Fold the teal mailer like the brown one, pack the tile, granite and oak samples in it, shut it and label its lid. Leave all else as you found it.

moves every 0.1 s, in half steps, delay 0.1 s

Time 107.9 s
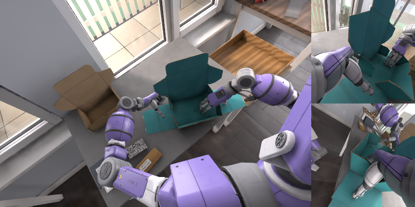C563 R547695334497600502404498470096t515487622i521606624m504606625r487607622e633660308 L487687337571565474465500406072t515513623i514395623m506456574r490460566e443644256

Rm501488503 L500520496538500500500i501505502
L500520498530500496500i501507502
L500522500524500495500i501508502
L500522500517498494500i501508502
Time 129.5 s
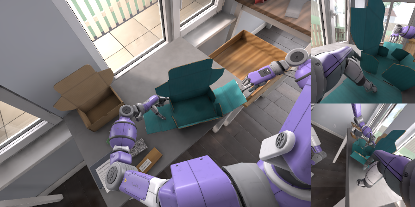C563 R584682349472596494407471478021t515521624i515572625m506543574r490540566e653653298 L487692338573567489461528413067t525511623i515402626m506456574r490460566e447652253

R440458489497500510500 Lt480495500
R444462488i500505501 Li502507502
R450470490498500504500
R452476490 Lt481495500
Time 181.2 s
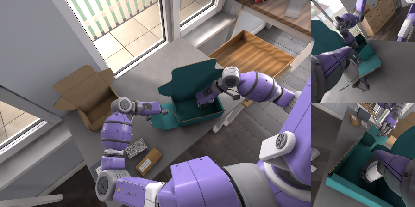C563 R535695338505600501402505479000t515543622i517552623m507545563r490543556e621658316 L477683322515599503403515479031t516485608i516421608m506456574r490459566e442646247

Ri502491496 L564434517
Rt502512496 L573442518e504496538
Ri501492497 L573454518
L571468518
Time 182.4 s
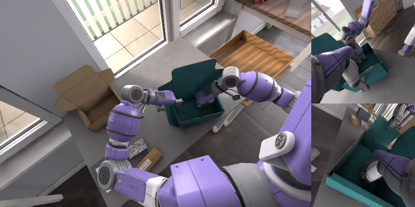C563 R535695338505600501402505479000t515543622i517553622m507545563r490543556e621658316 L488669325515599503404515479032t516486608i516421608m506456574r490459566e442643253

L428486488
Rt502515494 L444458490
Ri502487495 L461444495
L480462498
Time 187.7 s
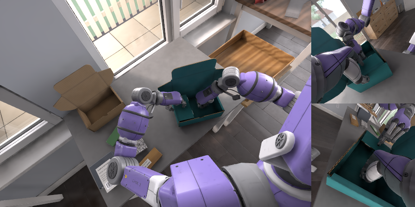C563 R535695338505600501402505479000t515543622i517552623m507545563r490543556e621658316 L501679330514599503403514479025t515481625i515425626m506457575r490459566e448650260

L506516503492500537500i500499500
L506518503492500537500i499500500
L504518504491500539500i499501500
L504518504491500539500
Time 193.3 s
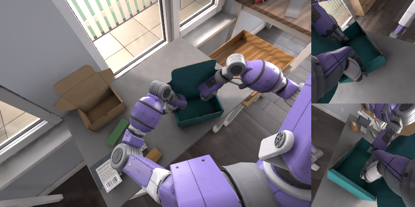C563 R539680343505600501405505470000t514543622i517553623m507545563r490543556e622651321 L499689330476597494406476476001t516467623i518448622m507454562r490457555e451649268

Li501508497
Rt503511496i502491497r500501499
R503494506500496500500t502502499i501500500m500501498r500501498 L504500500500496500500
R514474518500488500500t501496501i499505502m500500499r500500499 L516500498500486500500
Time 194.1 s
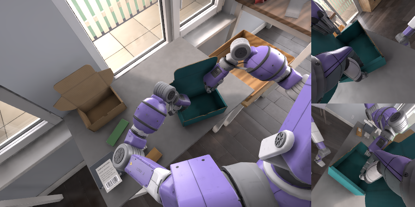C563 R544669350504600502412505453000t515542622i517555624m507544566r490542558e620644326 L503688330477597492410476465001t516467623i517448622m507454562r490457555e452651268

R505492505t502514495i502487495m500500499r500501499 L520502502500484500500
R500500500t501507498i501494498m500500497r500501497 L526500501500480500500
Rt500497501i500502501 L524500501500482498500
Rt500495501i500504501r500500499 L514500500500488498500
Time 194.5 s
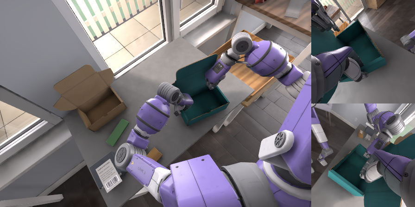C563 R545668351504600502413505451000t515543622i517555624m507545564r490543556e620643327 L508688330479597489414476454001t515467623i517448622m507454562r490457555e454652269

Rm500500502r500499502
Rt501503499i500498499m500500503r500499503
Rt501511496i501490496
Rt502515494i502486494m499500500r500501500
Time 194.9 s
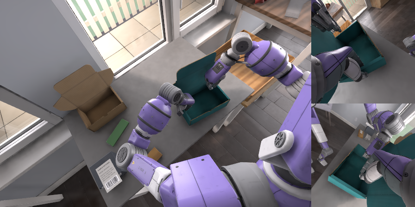C563 R545668351504600503413505451000t515542622i517556624m507544566r490542558e620643327 L508688330479597488415476452001t515467623i517448622m507454562r490457555e454653269

Rt501511496i502490496m500500498r500501498
Rt500502500i500499500m500500497 L500500498
Rt500495502i499505502r500501498 L500500496
Rt500495501m500500501r500499500
Rm500500503r500499502
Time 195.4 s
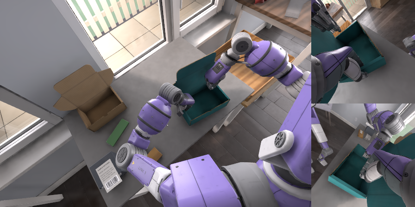C563 R545668351504600503413505451000t515543622i516556624m507544563r490543556e620643327 L508688330479597488415476452001t515467623i517448622m507454562r490457555e454653269

Rt501506498i501494498m500500503r500499503
Rt502514494i503486494m500500501r500500501
Rt502514494i503487494m500500499r500500499
Rt501506498i501495498m500500497r500501497
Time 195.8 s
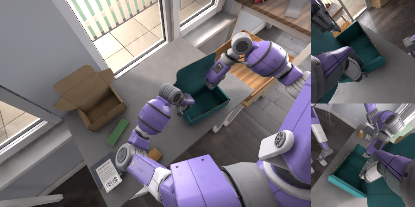C563 R545668351504600503413505451000t516544621i517555623m507544566r490542559e620643327 L508688330479597488415476452001t515467623i517448622m507454562r490457555e454653269

Rt499497501i498504501
Rt499494502i498506502
Rm500500502r500499502
Rt501504499i501496499m500500503r500499503
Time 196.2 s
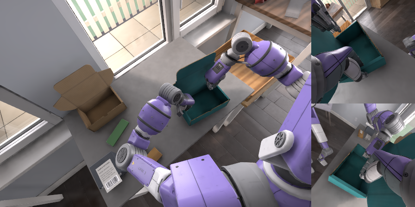C563 R545668351504600503413505451000t515541622i516559625m507544563r490543556e620643327 L508688330479597488415476452001t515467623i517448622m507454562r490457555e454653269

Rt501513495i502487495m500500502
Rt502515494i503486494m500500499r500500499
Rt501508497i501492497m500500497r500501498
Rt500499500i499501501r500501498
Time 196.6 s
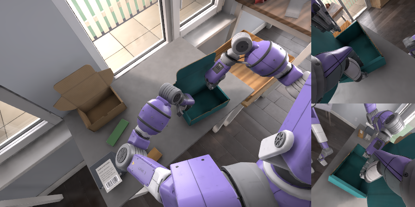C563 R545668351504600503413505451000t516545621i518555623m507544565r490542558e620643327 L508688330479597488415476452001t515467623i517448622m507454562r490457555e454653269

Rt499494501i498506502m500501498r500501498
Rm500500501r500500501
Rt500502500i500499500m500500504r500499503 L498500500500502502500t502488497i501506498
Rt502514495i503487494 L496500496500506502500t500497499i500502499
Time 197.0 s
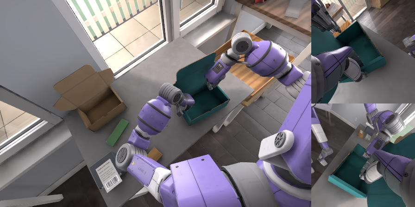C563 R545668351504600503413505451000t515541622i516560625m507545563r490543556e620643327 L508688330479597488415476452001t515467623i517448622m507454562r490457555e454653269

R500500498t504525488i505476487m500500501r500499501 L495498495500508500500t500501500i500499500
R501502488500504500500t503523488i504479488m500500499r500500499 L495494495500506498500t500501500i500499500
R502502482500508498500t502513493i503488494m500500497r500501497 L496484496502502496500t500502500i500498500
R502502486t502504498i502496499 L498464498507500489500t500502500i500498500
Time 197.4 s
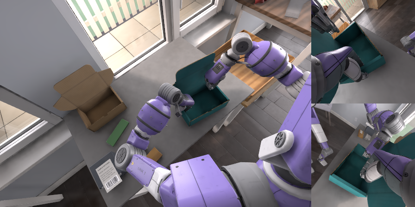C563 R545669349505600502412505453000t514547620i517555622m507545565r490542558e621644326 L507688329479597489413476456004t516469624i517446623m507455563r490457555e453652268

Rt501495501i500504502m500500497r500501498 L498446498508500483500t500506500i499492501m500500502r500501502
R500500498t500491502i498507503m500501498 L498440498510500481500t500508500i499487502m500501505r500501505
Rm500500501r500500501 L498444500510500481500i499487502m500501508r500501505
Rt502510496i502489495m500499504r500499503 L498446498508500481500i499491501m500501504r500501505
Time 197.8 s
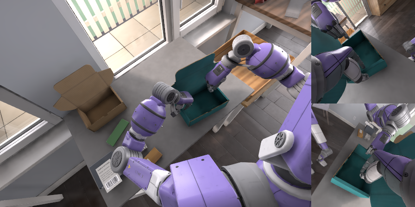C563 R545669348505600502411506454000t515541622i517561625m507545562r490543555e622644326 L507677329490599496411489455016t515476624i516435624m507455566r490458559e449649265

Rt503526488i505472486 L498452498506500483500i499495501m500501505r500501505
Rt505530484i506469482m500500501r500500501 L498470500m500501504r500501504
Rt503522488i505477488m500501497r500501498 L500490500502500498500r500501503
Rt503514493i504485493m500500497
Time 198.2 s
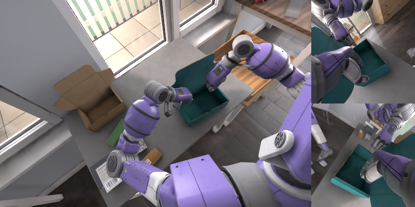C563 R545668348505600502411506454000t515547620i517555622m507544565r490543558e622644326 L507669329499600500411499455021t515478624i515428625m507457572r490459564e448648264

Rt502505497i502493497m500500497r500501498 Lm500500501
Rt501496501i499501501m500501497r499501498
Rt499489503i495508503r499501498
Rm500500502r500499501 Lt500501501i500499501
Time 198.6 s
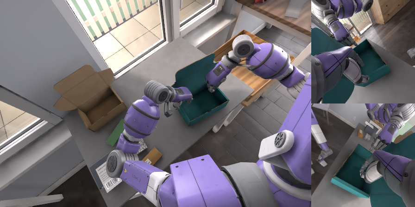C563 R545669348505600502411506454000t516546620i519556623m507545561r490544555e622644326 L507669329499600500411499455021t515479624i515428625m507457574r490460566e448648263

Rt500495501i499503501m500499505r500498503 Lt500506502i500492502m499499506r500501503
Rt500500501i499499500m499499505r501498504 Lt500517502i501482501m498494527r500501519
Ri499497499m499499504r500499503 Lt500526500i504475499m497468546r498479547
Rr500499502 Lt500526497i506479498m496446540r497444550
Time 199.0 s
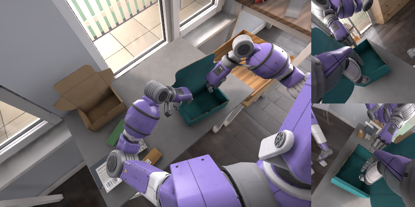C563 R545668348505600502411506454000t515538622i517562626m507544565r490542558e621644326 L507669329499600500411499455034t515486626i515418627m507457585r490462573e448648263

Rt500502500m500500502 Li505486497m499448521r498440532
Rr500500501 Lm502473504r500457507
Lm502487499r500483498
Li500496499r500492498
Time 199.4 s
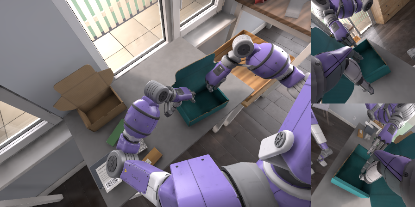C563 R545668348505600502411506454000t515540623i516560625m506544567r490541560e621644326 L507669329499600500411499455096t515511623i521398625m503400626r488401624e448648264

Rt501505499i501496499m500500501r500500501
Rt502517493i502487495 Lm500498500
Rt502513495i502489496m500500501
Rt500495502i500507503m500498511r500497506
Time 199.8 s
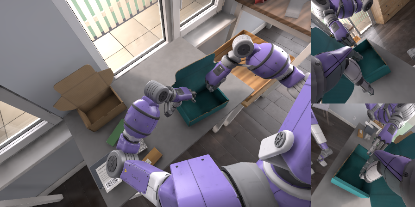C563 R545669348505600502411506454000t516546621i517556624m506544568r490541561e621644326 L507669329499600500411499455096t515512623i521395625m504394625r487393622e448648264

Rt499470506i498532504m498513540r500499529
Rt497457505i502544501m497545553r498522554
Rt500454499i504539496m498560539r497560551
Rt501469496i505521495m500541514r498559528
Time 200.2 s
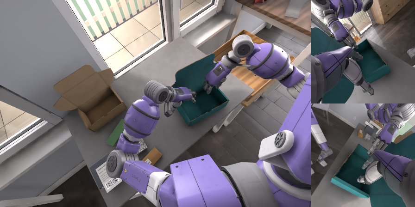C563 R545669348505600502411506454056t514512627i517594627m504571620r488550608e621644326 L507669329499600500411499455096t515512623i521395625m504393625r487393622e448648264

Rt501483497m501518501r500536505
Rm500510500r500514498
Rt500497499i501504499r500509498
hold
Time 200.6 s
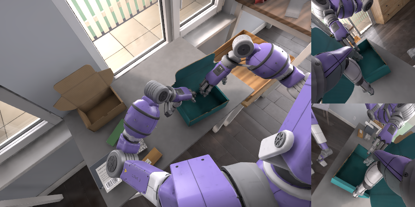C563 R545669348505600502411506454096t515489623i521603625m504604626r487602622e621644326 L507669329499600500411499455096t515512623i521395625m504393625r487393622e448648263

hold
Rr500501500
Ri500499500
hold
hold
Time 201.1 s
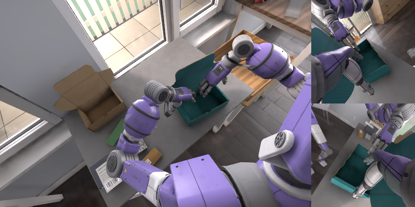C563 R545669348505600502411506454096t515487623i521606624m504606626r487607621e621644326 L507669329499600500411499455096t515512623i521395625m504393625r487393622e448648263

hold
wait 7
B499497504
B496491512
B493483524
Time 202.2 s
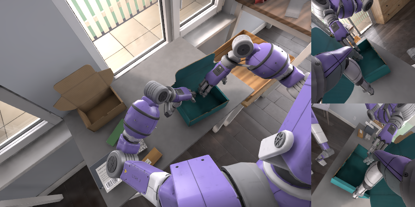C563 R545669348505600502412506453096t515487623i521605624m504606626r487607621e622644327 L507669328499600500411499454096t515512623i521395625m504393625r487393622e449648262

L504498500500500500500 B490475533
L502500500 B487469541
B486467544
B486467545
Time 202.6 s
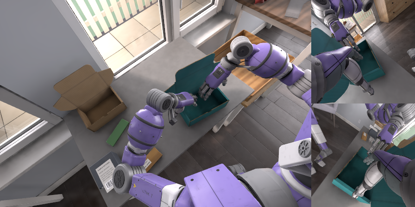C563 R545669344505600503416506445096t515487623i521605624m504606626r487607621e623644330 L509669321499600500416499446096t515512623i521395625m504393625r487393622e455648252

B488469541
B490475533
B493481525
B496491513
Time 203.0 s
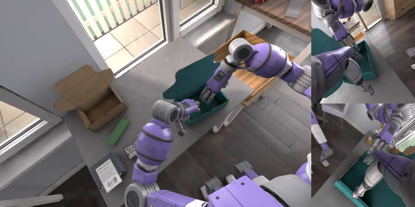C563 R546668340505600503423506436096t515487623i521605624m504606626r487607621e625644335 L513669313499600500423499436096t515512623i521395625m504393625r487393622e469648236

hold
hold
hold
hold
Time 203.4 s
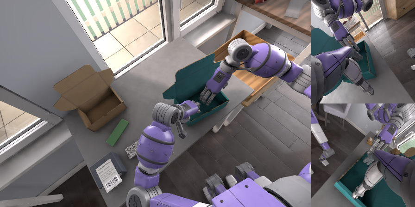C563 R545669340505600503424506435096t515487623i521605624m504606626r487607621e624644335 L512669312499600500423499436096t515512623i521395625m504393625r487393622e469648235

hold
hold
hold
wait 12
Le517524506
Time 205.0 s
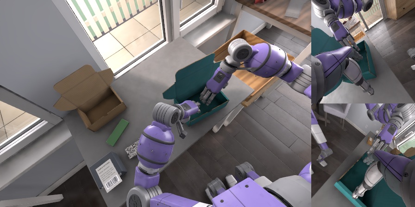C563 R545669340505600503424506435096t515487623i521605624m504606626r487607621e624644336 L513669312499600500423499436096t515512623i521395625m504393625r487393622e469648235

Le538550514
Le550562518
Le557560523
Le560556527
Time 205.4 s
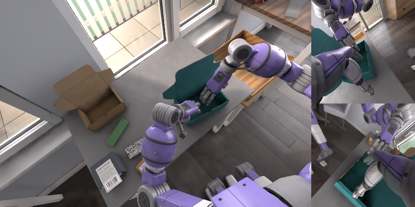C563 R545669340505600503424506435096t515487623i521605624m504606626r487607621e624644336 L513669312500600500423500436096t515512623i521395625m504393625r487393622e476656237

Le566552530
Le568546532
Le549530524
hold
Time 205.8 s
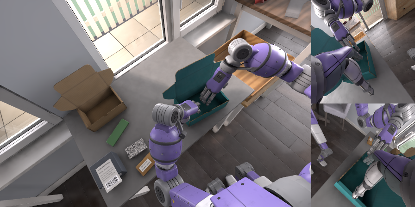C563 R545668340505600503424506435096t515487623i521605624m504606626r487607621e624644336 L513669312500600500423500436096t515512623i521395625m504393625r487393622e489667243

hold
hold
hold
hold
R529492509500510500500 L470500500t500492502i500504501m500504501r500503500e470482483
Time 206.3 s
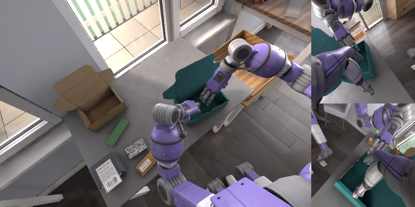C563 R545668340505600503424506435096t515487623i521605624m504606626r487607621e624644336 L513669312499600500423499436096t515512623i521395625m504393625r487393622e491668244

R559484519500522502500 L436500500t500491502i500505501m500506501r500509500e440462469
R574480530500530502500 L412498502t500492501m500505500r500505500e423444463
R579480537498534502500 L404500507i500499499m500504500r500505500e432444470
R578480543498534502500 L407500511m500504500r500503500e458458485
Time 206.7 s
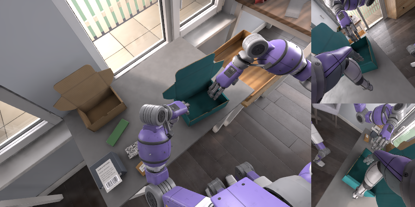C563 R559665345504600503413504451096t515487623i521606624m504606625r487607621e639643334 L497669313499600499423499436085t515502625i521405627m504400626r488400622e478659238

R580480545498534502500 L413500510500496500500i500496498m500504500
R582482543500534502500 L424498505500482500500t500497500i500493498m500500499
R583484539500536502500 L434500502500468502500t500488501i500499500m500502500
R585486534498536502500 L443500497500460502500t500501500i500497498m500501500
